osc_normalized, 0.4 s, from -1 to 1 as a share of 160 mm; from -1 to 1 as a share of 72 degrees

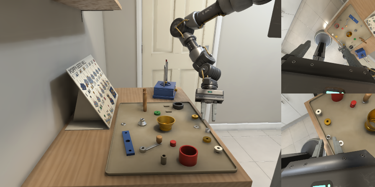R 286 -259 919, 45 46 -77, 71 -70 0, 30. L 454 -49 1432, 0 0 -100, 0 -100 0, 110. Base. Camera 876 193 1275, -48 -81 -34, -86 51 -1

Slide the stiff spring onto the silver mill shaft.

[0.095, 0.093, -0.152, 0.000, 0.000, 0.000, 0.45, 0.000, 0.000, 0.000, 0.000, 0.000, 0.000, -1.00, 0.000, 0.000, 0.000]
